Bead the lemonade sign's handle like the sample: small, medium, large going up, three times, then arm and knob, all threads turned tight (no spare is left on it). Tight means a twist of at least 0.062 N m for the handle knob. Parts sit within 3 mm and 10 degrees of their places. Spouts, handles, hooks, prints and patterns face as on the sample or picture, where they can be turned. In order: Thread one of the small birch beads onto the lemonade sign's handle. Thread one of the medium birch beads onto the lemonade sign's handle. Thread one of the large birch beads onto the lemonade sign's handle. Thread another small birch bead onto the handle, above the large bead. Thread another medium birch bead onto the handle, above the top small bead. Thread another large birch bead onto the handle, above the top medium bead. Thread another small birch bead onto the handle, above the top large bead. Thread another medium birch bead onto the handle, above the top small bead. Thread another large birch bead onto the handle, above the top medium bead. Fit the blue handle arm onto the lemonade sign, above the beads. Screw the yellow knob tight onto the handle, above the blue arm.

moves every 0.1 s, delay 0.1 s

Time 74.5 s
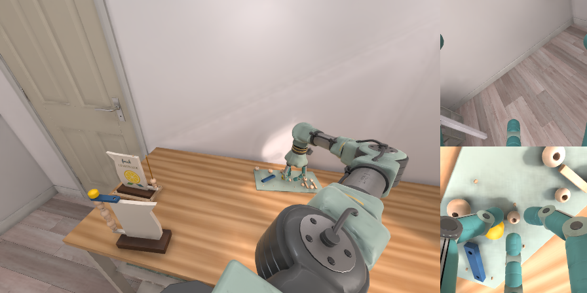C533 R583640398500600500500500400026t500479647i518510647m482510647e597567331 L357535175417525550551496586142t500582647i571459647m429459647e412582114 E444533

R500508499500500500500e499503500
Re499503500
hold
hold
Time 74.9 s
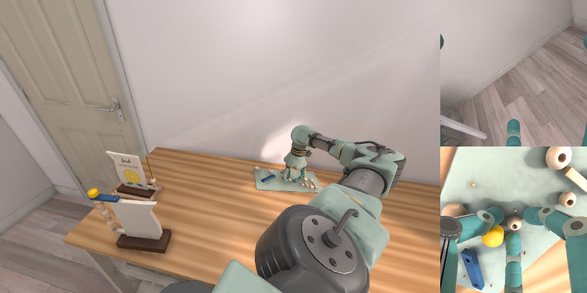C533 R582642399501600500500500400026t500479647i518510647m482510647e596568331 L357535175417525550551496586142t500582647i571459647m429459647e412582114 E444533

R501501499
hold
Ri499501499
Rt500506500i495498500m504498500
hold
Rm504498500
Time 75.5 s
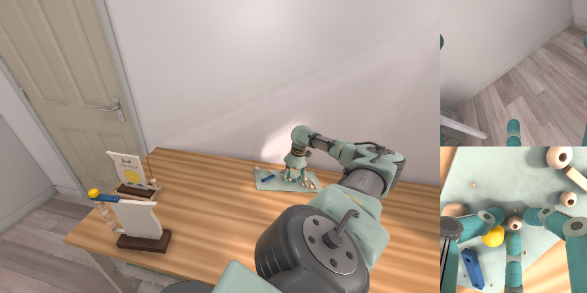C533 R582643399500600500500500400022t500481647i517510647m483510647e596569331 L357535175417525550551496586142t500582647i571459647m429459647e412582114 E444533

Rt500506500i495497500m504497500
Rt500506500i495497500m504498500
Rt500506500m504497500
Rt500502499i499499499m501499499
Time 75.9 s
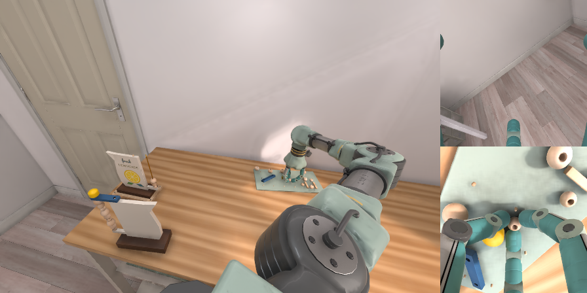C533 R582643399500600501500501400012t500487647i512508647m487508647e596569331 L357535175417525550551496586142t500582647i571459647m429459647e412582114 E444533

Rt500503498i497498498m503498498
R501498499
R501491499
R498481498500499500500t500502499
R493469497500498500500
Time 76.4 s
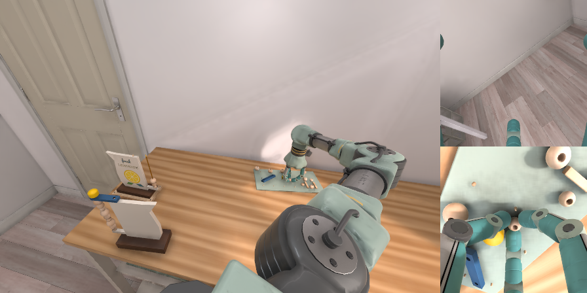C533 R582641398500600500500500400011t500488647i512507647m487507647e596568331 L357535175417525550551496586142t500582647i571459647m429459647e412582114 E444533

R479463495500497500500
R461463493500495500500
R445467492500494500500
R436471491500493500500e491490512
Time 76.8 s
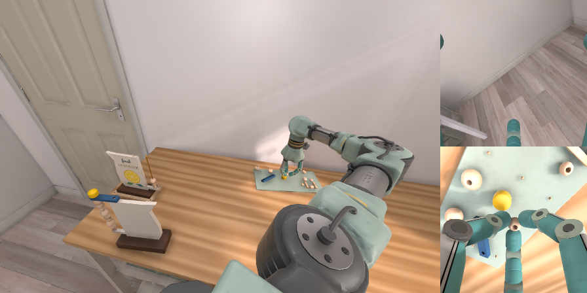C533 R572629397500600501505501400012t500488647i512507647m487507647e597563331 L357535175417525550551496586142t500582647i571459647m429459647e412582114 E444533

R432474490500494500500
R432475489500494500500
R432475489499494500500
R432475489499493500500
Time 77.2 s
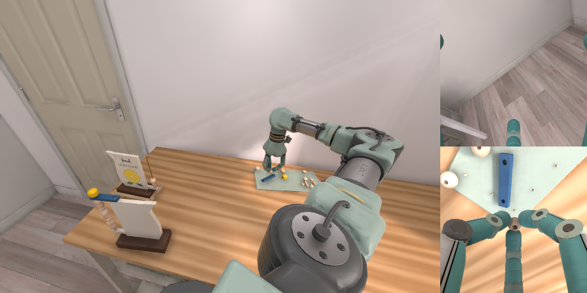C533 R552621394501600501511501401012t500488647i512507647m487507647e593560336 L357534175417525550551496586142t500582647i571459647m429459647e412581114 E444533

R432475489500493501500
R432475490500493501500
R432475490500494501500
R432474490500494500500
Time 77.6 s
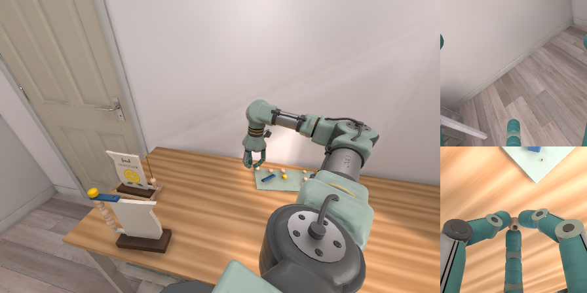C533 R527612390500600501520501402012t500488647i512507647m487507647e582557347 L357534175417525550551496586142t500582647i571459647m429459647e412581114 E444533

R432474489500493500500
R432475489500493500500
R432475489500493500500e447495527
R432475490500494500500e444492525
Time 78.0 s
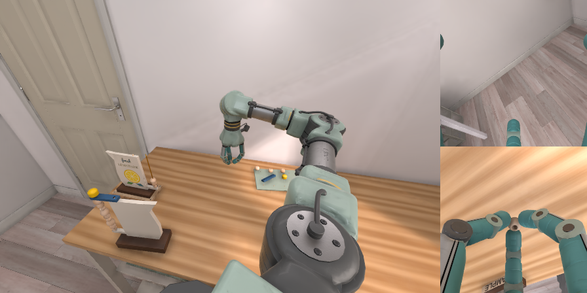C533 R507605387501600501526500404012t500488647i512507647m487507647e570557354 L357534175417525550551496586142t500582647i571459647m429459647e412581114 E444533

R432474490500494500500e440489523
R433474490500493500500e438487520
R433474490500493501500
R433474489500493501500
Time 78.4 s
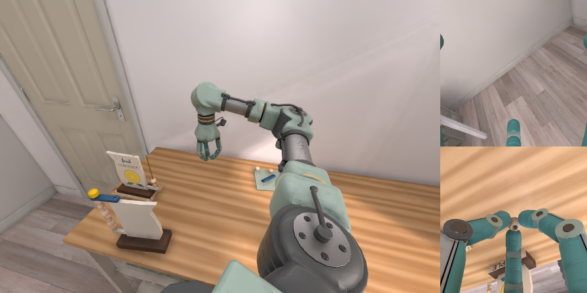C533 R481597384501600500535500406012t500488647i512507647m487507647e546553363 L357535175417525550551496586142t500582647i571459647m429459647e412582114 E444533

R432474489500494501500
R432474489500494500500
R432475490501494500500
R432475489501493500500
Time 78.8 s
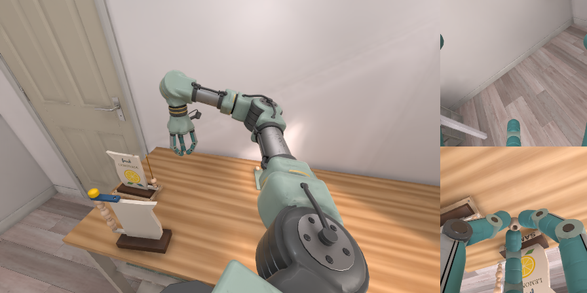C533 R458588380501600500541500409012t500488647i512507647m487507647e525547365 L358535175417525550551496586142t500582647i571459647m429459647e412582114 E444533

R433477490501493500500
R434480489500493501500
R442487491500495501500
R454497492500496501500
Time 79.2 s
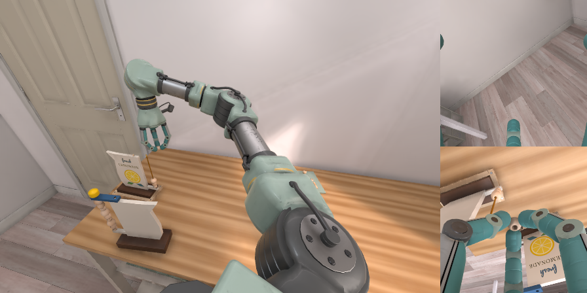C533 R439582378501600500547500412012t500488647i512507647m487507647e507543363 L358535175417525550551496586142t500582647i571459647m429459647e413582114 E444533

R470504495
R485507497
R495505499
hold
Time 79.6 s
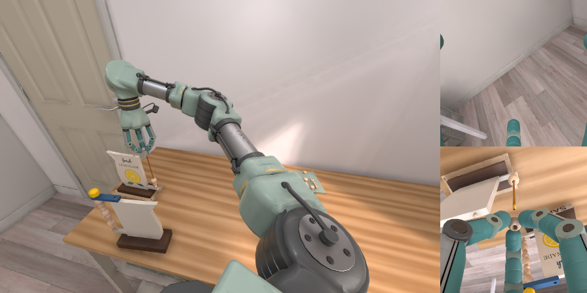C533 R428584376500600500550500413012t500488647i512507647m487507647e495543359 L358535175417525550551496586142t500582647i571459647m429459647e413582114 E444533

hold
hold
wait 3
R503500501
hold
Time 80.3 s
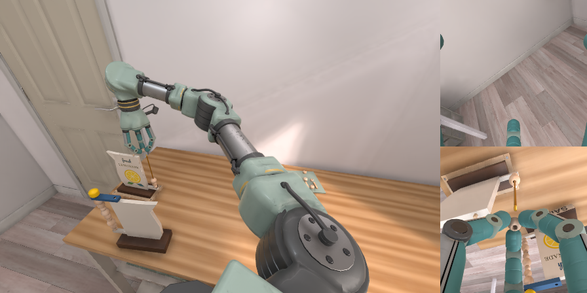C533 R428584376500600501550500413012t500488647i512507647m487507647e494544359 L358535175417525550551496586142t500582647i571459647m429459647e413582114 E444533

Ri496499498m503499499
hold
hold
R502502501
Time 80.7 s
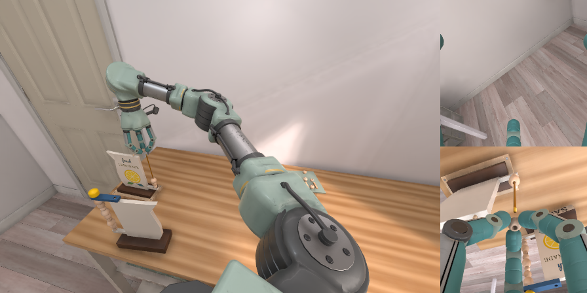C533 R428584376500600501550500413012t500488647i512508646m487507647e495544359 L358535175417525550551496586142t500582647i571459647m429459647e413582114 E444533

R503506503
R503508503
R503508502
R502508500
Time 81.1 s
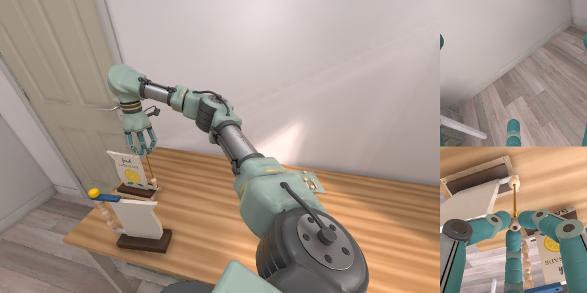C533 R429587377500600500550500413012t500488647i512508646m487507647e495545360 L358535175417525550551496586142t500582647i571459647m429459647e413582114 E444533

R502509500
R502512499
R501517499
R501522500
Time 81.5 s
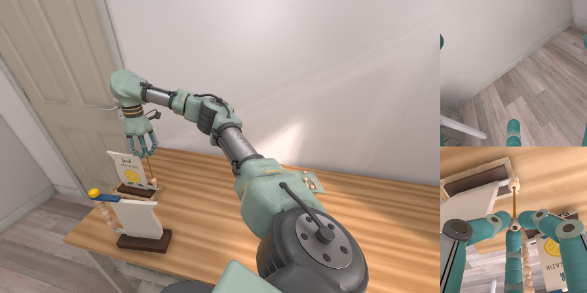C533 R429591377500600501550500413012t500488647i512508646m487507647e496548361 L358535175417525550551496586142t500582647i571459647m429459647e413582114 E444533

R501524500
R502523500
R502519500
R502512500i498498499m504499498
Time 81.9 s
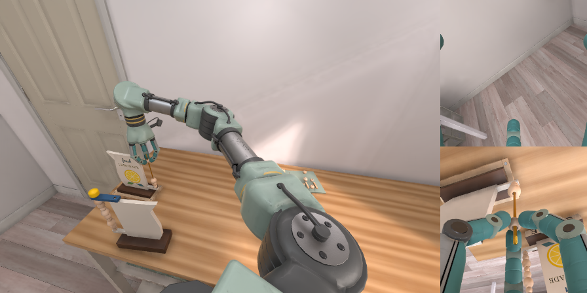C533 R429599377500600500550500413012t500488647i512508646m487507647e497553361 L358535175417525550551496586142t500582647i571459647m429459647e413582114 E444533

hold
hold
hold
hold
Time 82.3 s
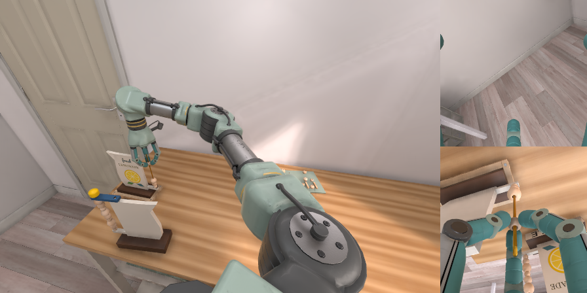C533 R429601377500600501550500413011t500488647i512507647m488508646e497554361 L358535175417525550551496586142t500582647i571459647m429459647e413582114 E444533

Rt500501499i498499499m502499499
R501498500t500501500i499500500m500500501
R501497500t500498500i501501500m499501500
R501496499t500497500i503502500m497501500
R501496499t500495500i504502500m497502499
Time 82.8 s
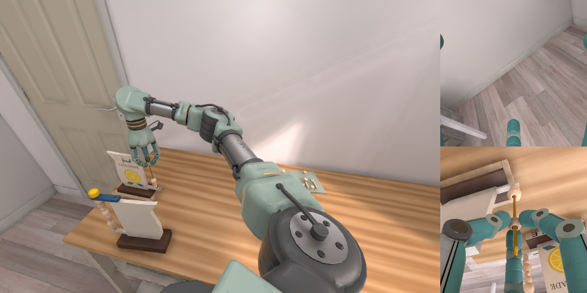C533 R429600377500600501550500413014t500487647i513508647m487508647e497554361 L358535175417525550551496586142t500582647i571459647m429459647e413582114 E444533

R501495499t500492500i506503500m494503500
R502490500m496502500
R502481500i503501500
R502467500
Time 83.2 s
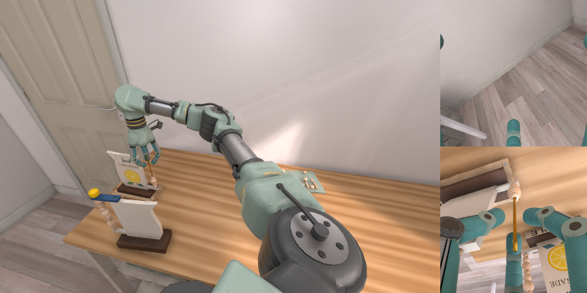C533 R429598377500600501550500413026t500479647i518511647m482511647e497552361 L358535175417525550551496586142t500582647i571459647m429459647e413582114 E444533

R505456500
R522459502501502500500
R542470504501505500500
R560489507501508500500
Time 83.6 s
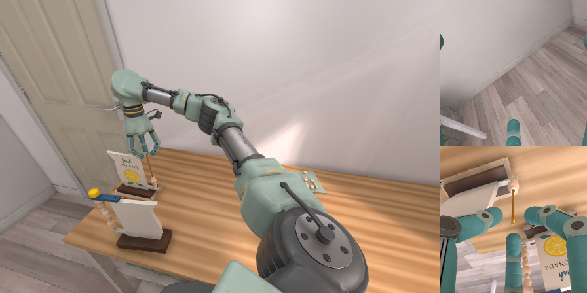C533 R432586377500600501549501413027t500478647i519511647m482511647e501545362 L358535175417525550551496586142t500582647i571459647m429459647e413582114 E444533

R569503508501510500500
R571513508501510500500
R571516508501510500500
R571518508501510499500
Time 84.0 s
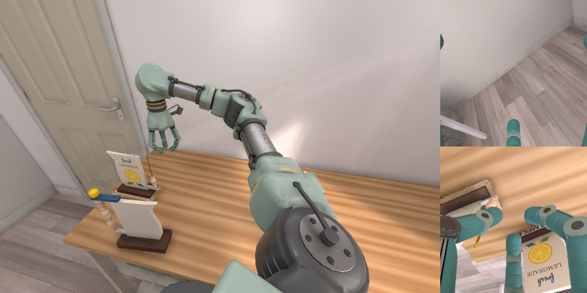C533 R451586380500600503540503409027t500478647i519511647m482511647e518545365 L358535175417525550551496586142t500582647i571459647m429459647e412582114 E444533

R571518507501510499500
R570518507501510500500
R570518507501510500500
R570518508501511500500
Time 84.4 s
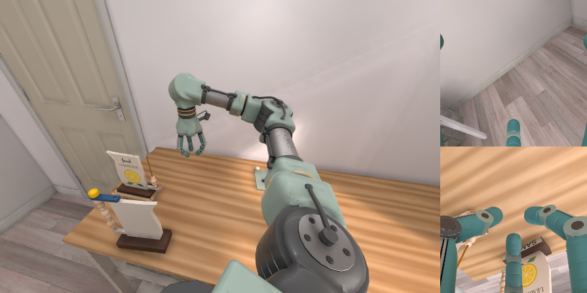C533 R474592383501600504530504405027t500478647i519511647m482511647e540550365 L358535175417525550551496586142t500582647i571459647m429459647e412582114 E444533

R571518508501511500500
R571518508501510500500
R570518507501510500500
R570518507501510500500
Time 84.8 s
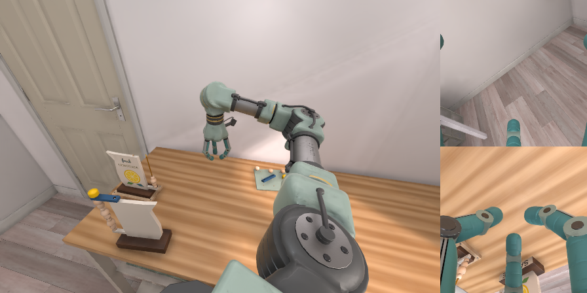C533 R497599386501600505518505402027t500478647i519511647m482511647e561555359 L357535175417525550551496586142t500582647i571459647m429459647e412582114 E444533

R570518507502510500500
R570518507502510500500
R570517507502510500500e543509467 Le500499500
R570517507501510500500e538512467
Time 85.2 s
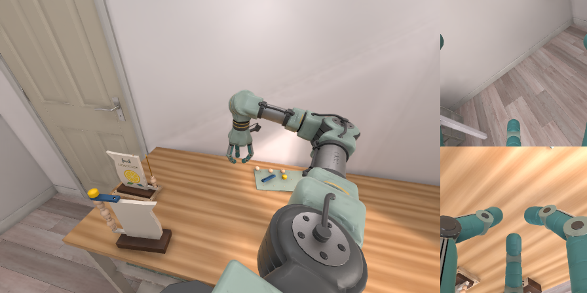C533 R520605388501600507506507400027t500478647i519511647m482511647e579557349 L357535175417525550551496586142t500582647i571459647m429459647e412582114 E444533

R570518508501510500500
R570518508501511500500
R570518507502511500500
R570518507502510500500
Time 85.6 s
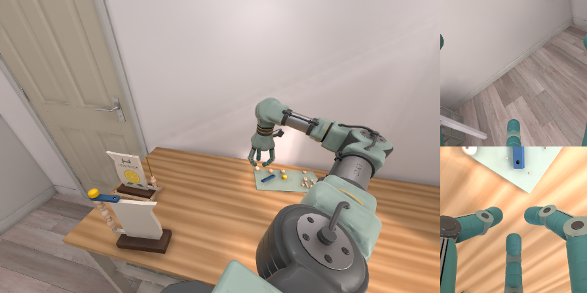C533 R543612392502600508494508400027t500478647i519511647m482511647e591561338 L357535175417525550551496586142t500582647i571459647m429459647e412582114 E444533

R571518507502510500500e521515472
R571518507502510499500e517517475
R570518507502510499500e513518479
R570518507502510500500e510516483
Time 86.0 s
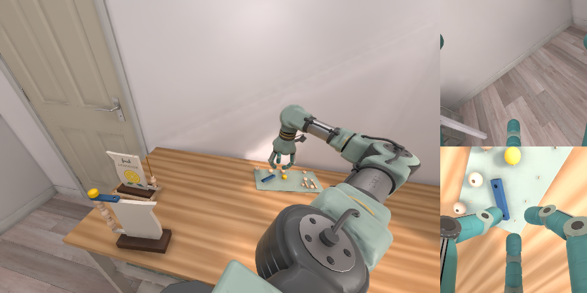C533 R569619395503599510481510402027t500478647i519511647m482511647e600567326 L357535175417525550551496586142t500582647i571459647m429459647e412582114 E444533

R569518507502510500500e507516486
R568520507502510500500e504516490
R562522506501510500500e501515493
R545526504501508500500e499515496
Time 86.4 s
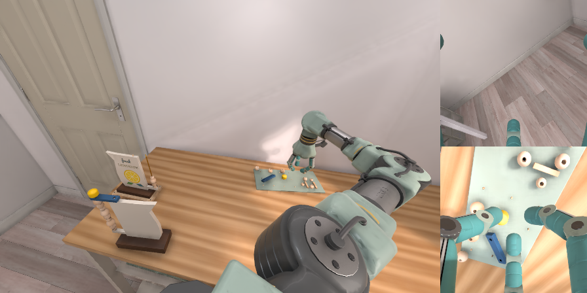C533 R592626398504599511470512405027t500478647i519511647m482511647e602572322 L357535175417525550551496586142t500582647i571459647m429459647e412582114 E444533

R526528503501506499500e497515499
R511522502
R503514501
R501506500
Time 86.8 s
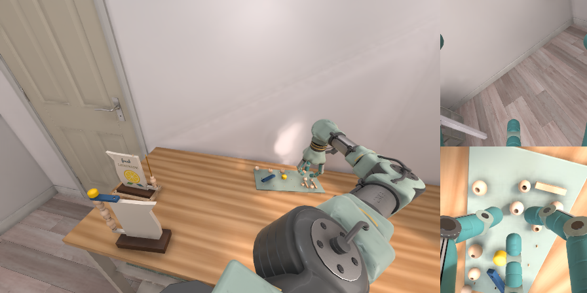C533 R601634399505599511464512408027t500478647i519511647m482511647e601576322 L357535175417525550551496586142t500582647i571459647m429459647e412582114 E444533

hold
hold
R500499499
hold
hold
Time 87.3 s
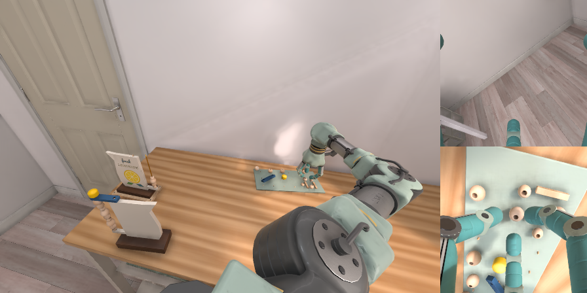C533 R601636399505599511464513408027t500478647i519511647m482511647e601577322 L357535175417525550551496586142t500582647i571459647m429459647e412582114 E444533

hold
hold
R499498498
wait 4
R500504499
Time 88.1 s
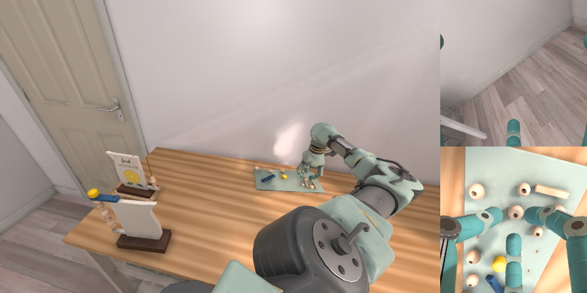C533 R601636399505599511464513408027t500478647i519511647m482511647e601577322 L357535175417525550551496586142t500582647i571459647m429459647e412582114 E444533

R500509499500500501500
R500514499
R501515500
R501513500
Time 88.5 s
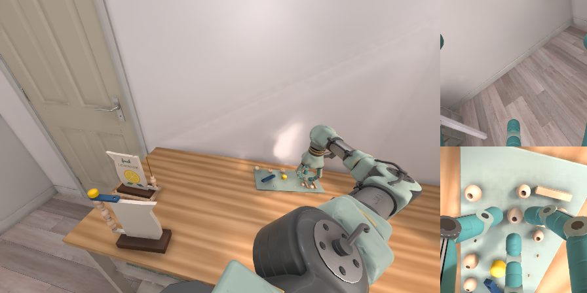C533 R601640399504599511464512408027t500478647i519511647m482511647e601578322 L357535175417525550551496586142t500582647i571459647m429459647e412582114 E444533

R501509500
R500504500
hold
hold
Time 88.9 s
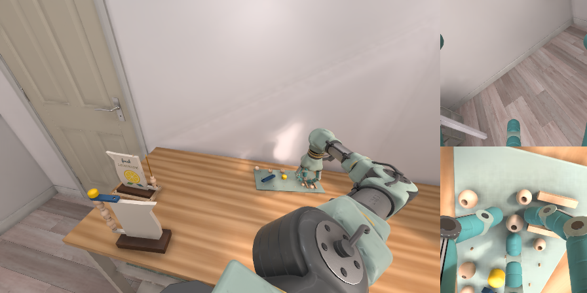C533 R601642399504599511464512408027t500478647i519511647m482511647e600579322 L357535175417525550551496586142t500582647i571459647m429459647e412582114 E444533

Rt500505500i496498500m503498500
Rt500506500i495498500m504497500
Ri495498500
Rt500506500i495497500m504497500
Rt500506500i495497500m505498500
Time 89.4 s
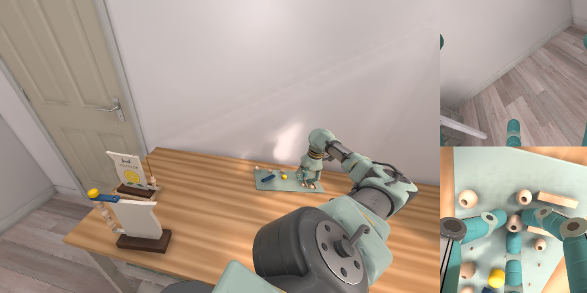C533 R601642399504599511464512408018t500484647i515509647m485508647e600579322 L357535175417525550551496586142t500582647i571459647m429459647e412582114 E444533

Rt500501499i499499499m501500499
Rt500503497i495497497m505497497
hold
Rm504497498
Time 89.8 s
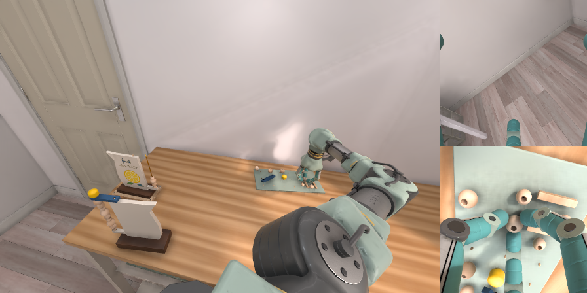C533 R601642399504599511464512408016t500485647i514508647m486508647e600579323 L357535175417525550551496586142t500582647i571459647m429459647e412582114 E444533

R501493499t500503499
R500485499
R496474499500498500500e503491498
R489466498500496500500e503490499
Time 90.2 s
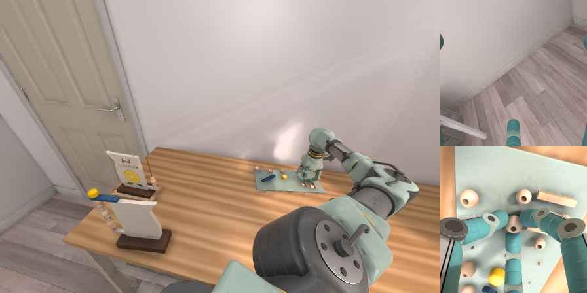C533 R601641399504599511464512408015t500485646i513508647m486508646e600579322 L357535175417525550551496586142t500582647i571459647m429459647e412582114 E444533

R472465496500493500500e504487498
R455468493500491500500e503485501
R441472491500489500500e501485504
R435475490500488500500e499485506
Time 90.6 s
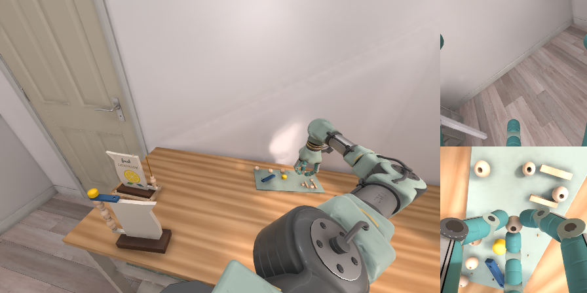C533 R591629398504599512471512405015t500485646i513508647m486508646e602573322 L357535175417525550551496586142t500582647i571459647m429459647e412582114 E444533

R434477490500488500500e495485512
R433478491500489500500e492485516
R434478491500489501500e488485521
R433478490499489501500e486487522
